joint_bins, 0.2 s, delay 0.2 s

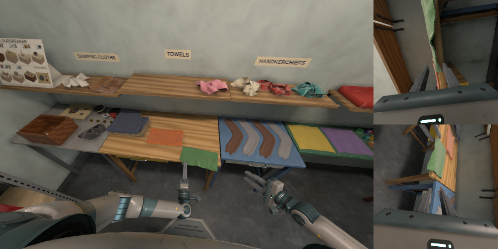R joints -29 56 -16 117 -136 9 102, 423 -310 885, 70 50 -51, 59 -1 81, 29. L joints 18 14 -95 75 -68 -88 29, 493 53 789, 100 6 -5, -5 0 -100, 45. Torso joints 882. Base. Camera 131 6 1607, 67 7 -74, 10 -100 0

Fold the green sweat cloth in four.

128 128 128 128 128 128 128 57 128 130 129 133 128 127 125 90 128 128 128 128
